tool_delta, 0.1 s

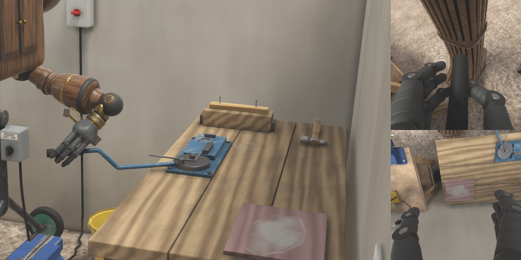R 65 90 1472, 0 100 0, 23 0 97, 126, tips 0 -75 145, 23 74 147, 0 74 147, -23 74 147. L -391 657 1779, -62 64 -44, -31 32 90, 19, tips 0 13 143, 23 -26 150, 0 -24 149, -23 -5 144. Camera 728, 1 30 96, 100 -4 0

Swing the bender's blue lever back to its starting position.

R500499500500500500500 L487444507510497491483t500483492i500501500m500500500r500500500
